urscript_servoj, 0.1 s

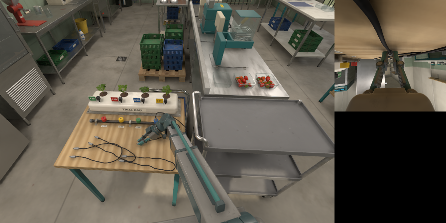R joints -6 70 97 75 52 -78 74, 623 233 20, -8 76 -64, -99 -11 0, 12. Torso joints 691. Base. Camera 35 158 882, 69 -11 -72, -15 -99 0
servoj([-0.1007, 1.2254, 0.097, 0.075, 0.9009, -1.3546, 1.2973])
rq_move(224)
set_torso([0.691])
set_base([0.000, 0.000, 0.0000])

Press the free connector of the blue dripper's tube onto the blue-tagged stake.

servoj([-0.1048, 1.2637, 0.095, 0.073, 0.8730, -1.3753, 1.3140])
rq_move(255)
set_base([0.000, 0.000, -0.0001])
